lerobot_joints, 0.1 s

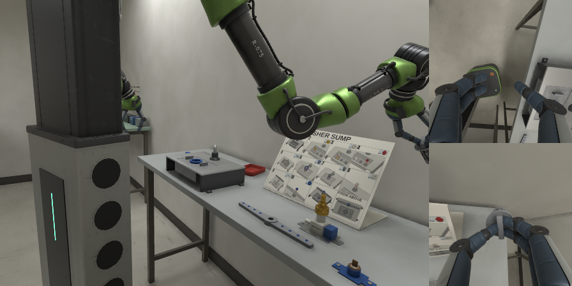R joints 43 27 94 28 -108 57, 561 -620 294, 39 -47 -79, -22 -88 42, 4, tips 0 -11 145, 12 10 146, -12 10 146. L joints 52 -10 133 38 -102 127, 324 418 222, 0 0 -100, 96 -28 0, 46, tips 0 32 145, 12 -31 147, -12 -31 146. Torso joints 777. Base. Camera -403 -624 413, 77 60 -19, 62 -78 4
{"right_j1.pos": 43.2, "right_j2.pos": 27.5, "right_j3.pos": 94.1, "right_j4.pos": 28.0, "right_j5.pos": -107.8, "right_j6.pos": 56.5, "right_grip.pos": 3, "right_thumb_x.pos": 0.0, "right_thumb_y.pos": -10.9, "right_thumb_z.pos": 144.7, "right_index_x.pos": 11.5, "right_index_y.pos": 10.3, "right_index_z.pos": 146.3, "right_middle_x.pos": -11.5, "right_middle_y.pos": 10.2, "right_middle_z.pos": 146.4, "left_j1.pos": 51.6, "left_j2.pos": -10.4, "left_j3.pos": 132.8, "left_j4.pos": 37.7, "left_j5.pos": -101.6, "left_j6.pos": 126.9, "left_grip.pos": 36, "left_thumb_x.pos": 0.0, "left_thumb_y.pos": 32.1, "left_thumb_z.pos": 145.5, "left_index_x.pos": 11.5, "left_index_y.pos": -30.9, "left_index_z.pos": 146.6, "left_middle_x.pos": -11.5, "left_middle_y.pos": -30.8, "left_middle_z.pos": 146.5, "t1.pos": 777.2, "forward.pos": 0.0, "left.pos": 0.0, "turn_left.pos": 0.0}

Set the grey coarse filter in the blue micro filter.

{"right_j1.pos": 36.6, "right_j2.pos": 22.8, "right_j3.pos": 104.6, "right_j4.pos": 21.9, "right_j5.pos": -106.9, "right_j6.pos": 35.9, "right_grip.pos": 0, "right_thumb_x.pos": 0.0, "right_thumb_y.pos": 7.4, "right_thumb_z.pos": 135.1, "right_index_x.pos": 11.5, "right_index_y.pos": -6.9, "right_index_z.pos": 138.7, "right_middle_x.pos": -11.5, "right_middle_y.pos": -5.5, "right_middle_z.pos": 139.0, "left_j1.pos": 51.7, "left_j2.pos": -10.4, "left_j3.pos": 132.9, "left_j4.pos": 37.5, "left_j5.pos": -101.9, "left_j6.pos": 126.9, "left_grip.pos": 36, "left_thumb_x.pos": 0.0, "left_thumb_y.pos": 31.6, "left_thumb_z.pos": 145.7, "left_index_x.pos": 11.5, "left_index_y.pos": -31.0, "left_index_z.pos": 146.5, "left_middle_x.pos": -11.5, "left_middle_y.pos": -30.9, "left_middle_z.pos": 146.4, "t1.pos": 777.2, "forward.pos": -0.1, "left.pos": -0.1, "turn_left.pos": 0.0}
